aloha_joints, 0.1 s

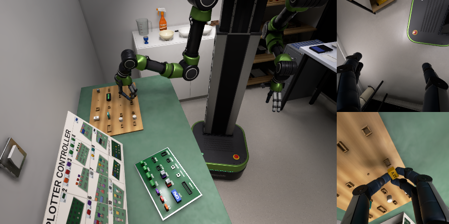R joints 63 3 116 -12 -91 -152, 266 -589 916, 7 16 -98, 4 99 16, 2, tips 0 -11 144, 12 13 147, -12 2 144. L joints 0 -52 138 0 -105 0, 163 220 833, 37 0 -93, -93 0 -37, 126, tips 0 75 145, 12 -74 147, -12 -74 147. Torso joints 644. Base. Camera 1067 -228 1594, -71 -13 -69, -14 99 -4
[0.005, -0.907, 2.416, -0.002, -1.832, -0.007, 1.00, 0.000, 0.075, 0.145, 0.012, -0.074, 0.147, -0.012, -0.074, 0.147, 1.092, 0.055, 2.027, -0.215, -1.583, -2.646, 0.01, 0.000, -0.011, 0.144, 0.012, 0.013, 0.147, -0.012, 0.002, 0.144, 0.644, 0.000, 0.000, 0.000]

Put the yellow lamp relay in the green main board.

[0.005, -0.906, 2.416, -0.002, -1.832, -0.006, 1.00, 0.000, 0.075, 0.145, 0.012, -0.074, 0.147, -0.012, -0.074, 0.147, 0.927, 0.103, 2.062, -0.272, -1.700, -2.575, 0.00, 0.000, 0.002, 0.138, 0.012, -0.004, 0.140, -0.012, -0.003, 0.142, 0.644, 0.000, 0.000, 0.000]
